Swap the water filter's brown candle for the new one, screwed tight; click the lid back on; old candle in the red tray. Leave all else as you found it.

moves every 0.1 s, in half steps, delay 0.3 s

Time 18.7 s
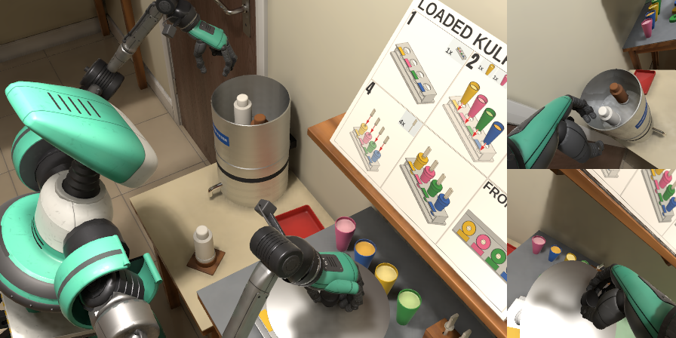C547 R528717377500600500594500533026t516526624i521566625m504566626r488561622l472563609e465731329 L471729552499600500401499514042t515482624i524425625m507425625r490460566l478461560e390741560

Rt501523493i499487496m500490496 L573504436499572498500
Rt501526491i499485495m500489495 L571512436502572499500e579464455
Rt501527491 L567520442502570499500e571462451
L549542459499564498500
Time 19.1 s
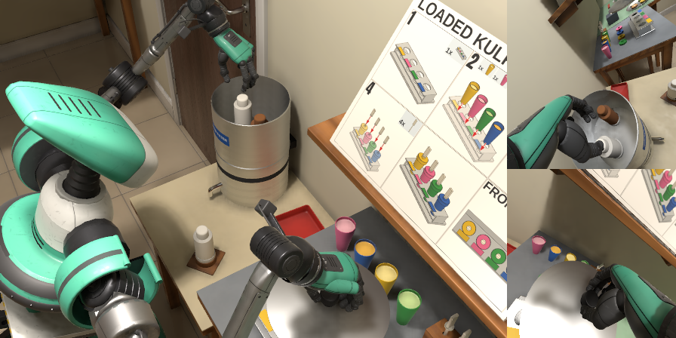C547 R528717377500600500594500533026t516526624i521566625m504566625r488561622l472563609e465731329 L486730539499600500420500560042t515482624i524425625m507425625r490460566l478461560e407739555

L530564475499556498500
L514566490499540498500e515516487
Rt501525492m501489496 L503546497499524498500e501506502
L498522501500510500500
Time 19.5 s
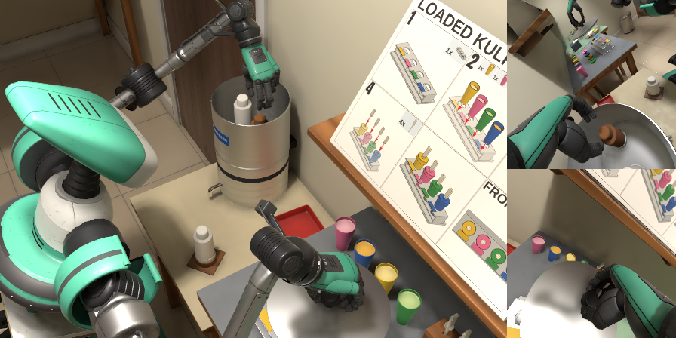C547 R528717377500600500594500533025t516526624i521566625m504566625r488561622l472563609e465731329 L498736528500600500456500590042t515482624i524425625m507425625r490460566l478461560e422734545

Rt501524492i499487496 L498508501500504500500
hold
Rt501523493m501490496
L498498501
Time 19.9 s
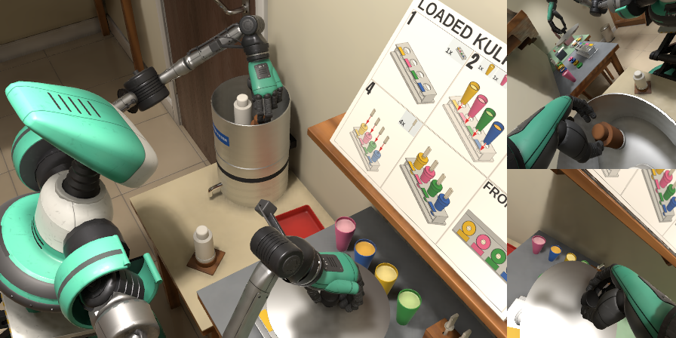C547 R528717377500600500594500533025t515526624i521566625m504566625r488561622l472563609e465731329 L499745528500600500471500596042t515482624i524425625m507425625r490460566l478461560e424736544

hold
Rt501522493i499488496
R498496501 L498498501
hold
Rt501523493
L498498501
hold
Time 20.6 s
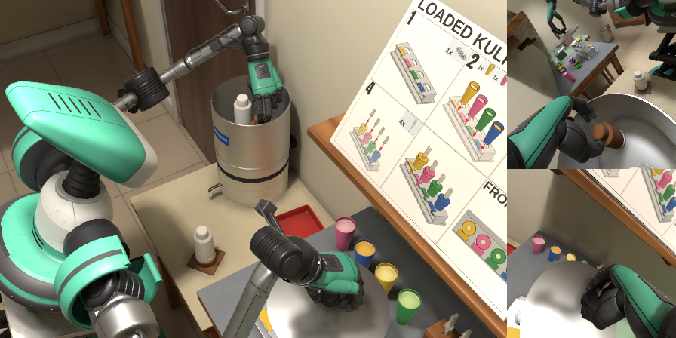C547 R528717377500600500594500533026t515526624i521566625m504566625r488561622l472563609e465731329 L499745528500600500471500596042t515482624i524425625m507425625r490460566l478461560e424736543

hold
L496516501t500493500i500506500m500505500
L494532502500498500500t500488500i500511500m500511500
L494532502t500488500i500512500m500512500
L498514501t500496499i500502499m499501499r500500499
L498504501t501487496i499504498m499505497r500500498l501500498
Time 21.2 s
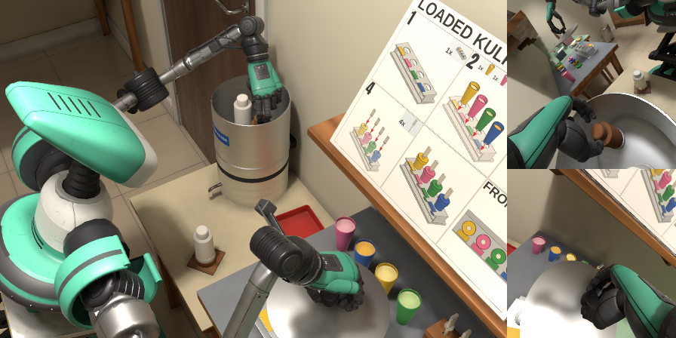C547 R528717377500600500594500533026t515526624i521566625m504566625r488561622l472563609e465731329 L499747528500600500471500596036t515479624i524428625m507427625r490460566l478461560e423737544

Lt503475490i498510496m499511495r500500497
Lt504469488i498514496m499515495r500500497l501500497
L500502500t503471489m500515495r500500497
Li498514495m500516494r500500497l501500498
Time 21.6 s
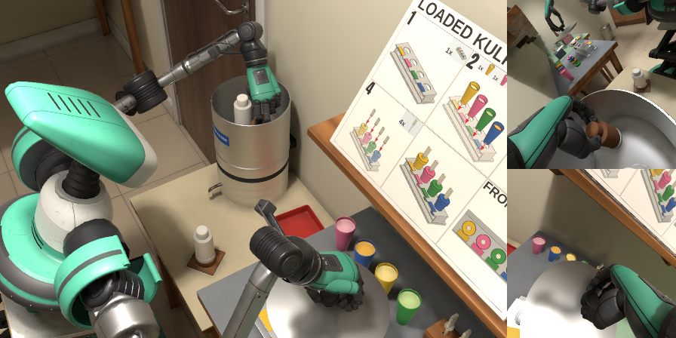C547 R528717377500600500594500533026t515526624i521566625m504566625r488561622l472563609e465731329 L498749528500600500470500595024t515472624i524434625m506432624r490460566l479461559e422740545

Lt503471488r500500497l500500498
Li498514496r500500497l500500498
L500502500500498500500l500500498
L500502500500494500500r500499497l500499498
L500502500500484500500
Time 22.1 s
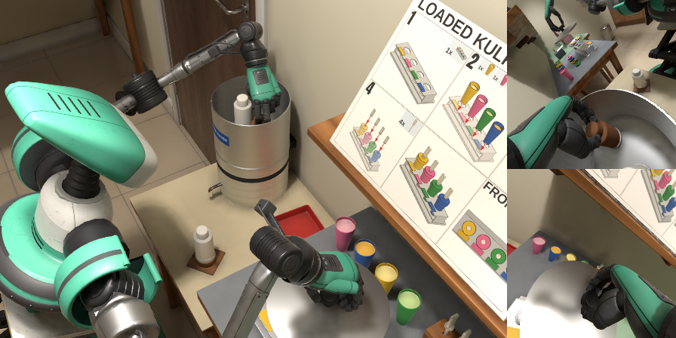C547 R528717377500600500594500533026t515526624i521566625m504566625r488561622l472563609e465731329 L498750528500600500470500595022t515471624i523435624m506432624r490460561l479461555e422740545

L499502498500472500500
L501504498500454500500r500499499l500499498
L501504498500432500500
L502504499500422500500t508470488i498511496e447514532
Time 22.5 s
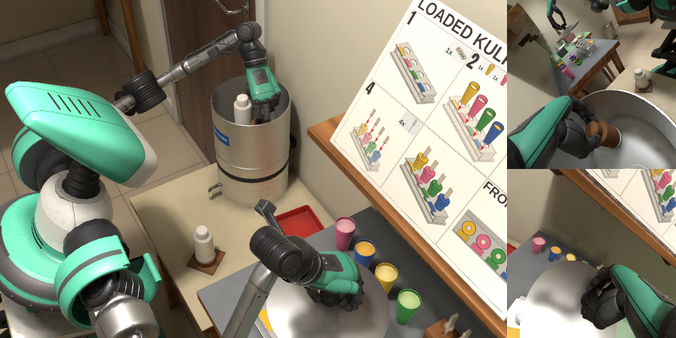C547 R528717377500600500594500533026t515526624i521566625m504566625r488561622l472563609e465731329 L498749528500600500466500594022t514470624i523436625m506432624r490460558l479460553e421740546

L504504501500422500500t511470488r499499499
L505504503500426500500t514470488m498517493
L505504503500426500500
L505504503500424500500
